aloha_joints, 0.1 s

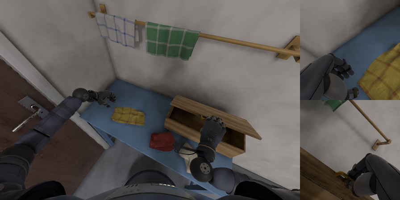R joints -6 48 -58 137 -74 -98 86, 375 -270 243, 70 -43 -58, 52 -26 82, 0, tips 15 44 123, 19 52 125, 5 48 125, -12 55 121, -27 57 109. L joints 27 44 -35 88 59 -51 -6, 576 261 102, 0 -10 -99, -89 45 -5, 30, tips 15 -24 124, 21 -69 125, 4 -69 125, -13 -70 122, -28 -71 109. Torso joints 775. Base. Head 0 52. Camera 127 0 719, 61 0 -79, 0 -100 0
[0.472, 0.766, -0.604, 1.532, 1.027, -0.885, -0.102, 0.31, 0.015, -0.024, 0.124, 0.021, -0.069, 0.125, 0.004, -0.069, 0.125, -0.013, -0.070, 0.122, -0.028, -0.071, 0.109, -0.096, 0.844, -1.015, 2.396, -1.289, -1.718, 1.500, 0.00, 0.015, 0.044, 0.123, 0.019, 0.052, 0.125, 0.005, 0.048, 0.125, -0.012, 0.055, 0.121, -0.027, 0.057, 0.109, 0.775, 0.000, 0.000, 0.000, 0.000, 0.909]

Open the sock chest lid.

[0.470, 0.768, -0.603, 1.535, 1.028, -0.884, -0.102, 0.31, 0.015, -0.024, 0.124, 0.021, -0.069, 0.125, 0.004, -0.069, 0.125, -0.013, -0.070, 0.122, -0.028, -0.071, 0.109, -0.089, 0.841, -1.005, 2.414, -1.280, -1.725, 1.476, 0.00, 0.018, 0.065, 0.113, 0.019, 0.039, 0.119, 0.005, 0.043, 0.122, -0.012, 0.054, 0.121, -0.027, 0.057, 0.109, 0.775, 0.000, 0.000, 0.000, 0.000, 0.909]
